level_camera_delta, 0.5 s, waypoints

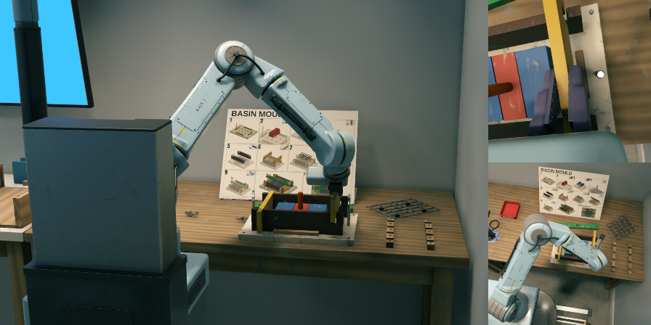R 240 516 1784, 14 74 65, 98 0 -21, 11. Base. Camera 631, 0 24 97, 100 2 0

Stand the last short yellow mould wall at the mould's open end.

R500527500500500500489 B500500500
